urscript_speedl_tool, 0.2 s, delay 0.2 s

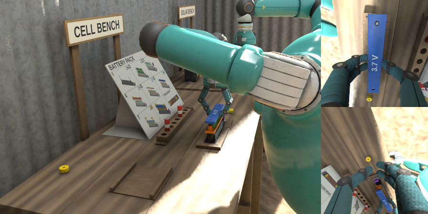R 324 279 1312, 0 100 0, 74 0 -68, 8, tips 0 -13 146, 12 12 147, -12 12 147. L 176 382 1082, 0 100 -1, -94 0 35, 27, tips 0 23 145, 12 -21 146, -12 -21 146. Base. Camera 1322, -1 31 95, 100 4 0

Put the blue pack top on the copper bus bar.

speedl(in_tool([0.000, 0.000, 0.000, 0.00, 0.00, 0.00]), a=5) # right
rq_move(239) # right
set_thumb([0.000, 0.000, 0.000]) # right
set_index([0.000, 0.000, 0.000]) # right
set_middle([0.000, 0.000, 0.000]) # right
speedl(in_tool([-0.001, 0.000, 0.003, 0.00, 0.00, 0.00]), a=5) # left
rq_move(230) # left
set_thumb([0.000, 0.000, 0.000]) # left
set_index([0.000, 0.000, 0.000]) # left
set_middle([0.000, 0.000, 0.000]) # left
set_base([0.000, 0.000, 0.00])
